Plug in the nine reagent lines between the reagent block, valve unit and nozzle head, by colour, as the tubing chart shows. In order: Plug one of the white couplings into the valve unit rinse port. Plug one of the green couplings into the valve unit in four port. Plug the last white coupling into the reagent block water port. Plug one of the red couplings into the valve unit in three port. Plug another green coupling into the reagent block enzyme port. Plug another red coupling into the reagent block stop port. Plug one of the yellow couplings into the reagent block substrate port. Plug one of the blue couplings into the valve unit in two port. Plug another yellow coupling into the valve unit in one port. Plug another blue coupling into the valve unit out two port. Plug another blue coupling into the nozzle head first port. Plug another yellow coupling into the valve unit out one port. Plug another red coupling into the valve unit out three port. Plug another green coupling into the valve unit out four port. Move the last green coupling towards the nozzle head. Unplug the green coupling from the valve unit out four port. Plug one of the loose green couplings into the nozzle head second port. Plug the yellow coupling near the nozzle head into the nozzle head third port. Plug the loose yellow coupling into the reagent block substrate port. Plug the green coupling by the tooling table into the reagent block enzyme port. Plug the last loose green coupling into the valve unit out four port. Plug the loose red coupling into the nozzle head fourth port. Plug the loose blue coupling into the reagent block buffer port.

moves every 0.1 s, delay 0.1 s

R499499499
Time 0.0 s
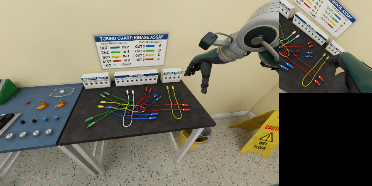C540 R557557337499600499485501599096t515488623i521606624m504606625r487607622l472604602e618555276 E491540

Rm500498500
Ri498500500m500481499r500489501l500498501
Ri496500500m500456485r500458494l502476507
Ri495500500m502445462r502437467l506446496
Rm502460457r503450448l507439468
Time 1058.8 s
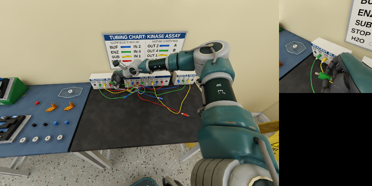C546 R458612378446580473459503591000t516536605i518557608m507545563r490543556l478542551e560543330 E476546

R495497495
R495497495
R495497495
R495498495
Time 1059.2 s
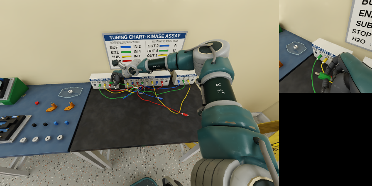C546 R457611378446580473459503591000t516536605i518557608m507545563r490543556l478542551e560542330 E476546

R495498495500500500500
R495497495
R495497495
R495497495
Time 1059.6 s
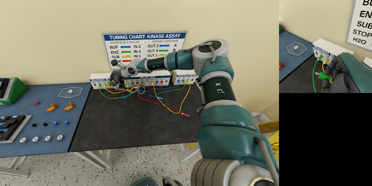C546 R455610377446579473459503591000t516536605i518557608m507545563r490543556l478542551e559542330 E476546

R495497495
hold
R495498495
R495498495499500500500
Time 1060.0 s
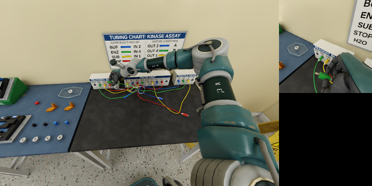C546 R455610377446579473459503591000t516536605i518557608m507545563r490543556l478542551e558541330 E476546

R495497495
R496497496
R495497495
R494497495
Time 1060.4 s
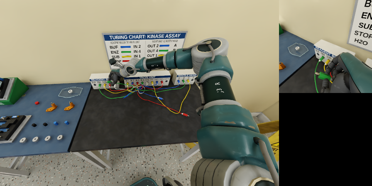C546 R454609377445579472459504591000t516536605i518557608m507545563r490543556l478542551e558541330 E476546

R494497495500499500500
R495497495
R495498495
R495498495
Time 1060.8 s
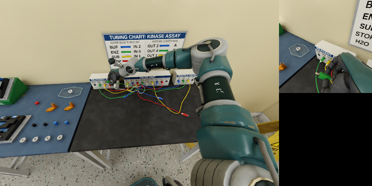C546 R453608376445579472459504591000t516536605i518557608m507545563r490543556l478542551e557541330 E476546

R494497495500500500500
R494497494
R494497494
R495497494
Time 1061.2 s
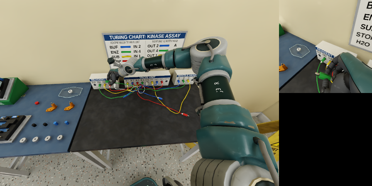C546 R451607376445578472459504591000t516536605i518557608m507545563r490543556l478542551e557541330 E476546

R495497495
R494497495
R494497495
R494496495
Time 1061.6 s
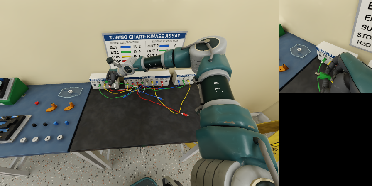C546 R451607376445578472459504591000t516536605i518557608m507545563r490543556l478542551e556540330 E476546

R499499497500500500500
R500500497
hold
hold
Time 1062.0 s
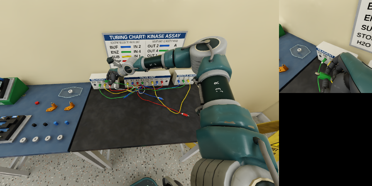C546 R451607376444578472459503591000t516536605i518557608m507545563r490543556l478542551e556540330 E476546

hold
hold
hold
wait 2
R507502498501505497500e501492498
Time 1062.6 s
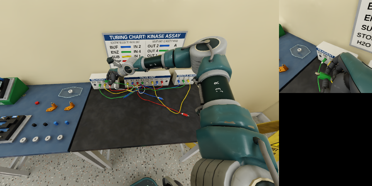C546 R451607376444578472459503591000t516536605i518557609m507545563r490543556l478542551e556540330 E476546

R516504500501511495500e504486496
R521504501501513495500e510492496
R522505502501514495500e515504497
R522505504502515494500
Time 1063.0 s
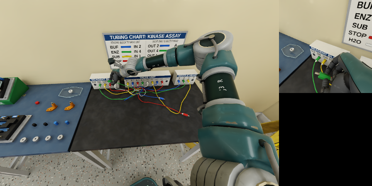C546 R458608378445581481473504596000t516536605i518557609m507545563r490543556l478542551e561537329 E476546

R521504504502515494500
R518502503500515496500
R515500501499516497500
R514498501499517497500
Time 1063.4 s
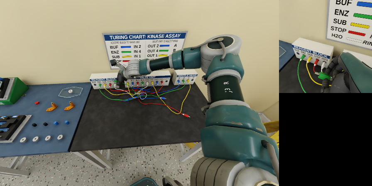C546 R467610380448585494495505600000t516536605i518557608m507545563r490543556l478542551e565539328 E476546

R514498501499517498500
R514498501498517498500
R514499501498517498500
R513498501498517497500e493494501
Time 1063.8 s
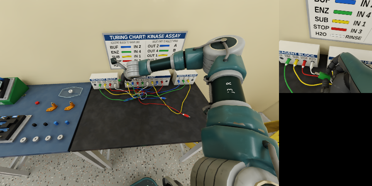C546 R473609382450587505521507598000t516536605i518557608m507545563r490543556l478542551e565538328 E476546

R513498501498517497500
R513498501498517498500t503519489
R514498501498517498500
R514498501498517497500
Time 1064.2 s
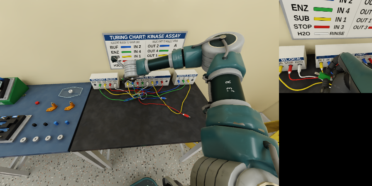C546 R479609383455588514545509589000t516536605i518557608m507545563r490543556l478542551e563536328 E476546

R513498501498517498500
R512498501499517501500
R512499500500517503500
R512499500500516504500
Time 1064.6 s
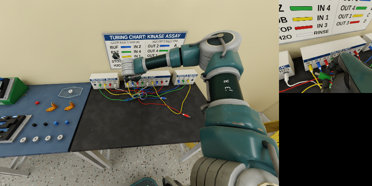C546 R485608384460589523566510575000t516536605i518557608m507545563r490543556l478542551e562536328 E476546

R511499500499516504500
R511498500499516505500
R511498500500517505500e500500500
R511499500500517504500e499499500
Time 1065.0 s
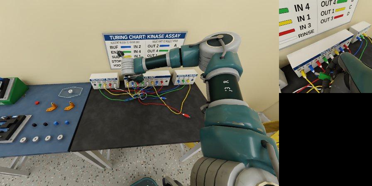C546 R490608385460586532581516557000t516536605i518557608m507545563r490543556l478542551e562537328 E476546

R510499500500516504500
R511498500500516505500
R512498500500517505500
R511499500499517505500
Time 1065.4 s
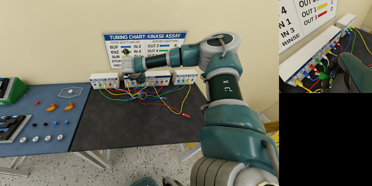C546 R496607386463583541591522536000t516536605i518557608m507545563r490543556l478542551e562537329 E476546

R510499500499516505500
R510499500500516504500
R511499500500516504500
R510499499502516504500
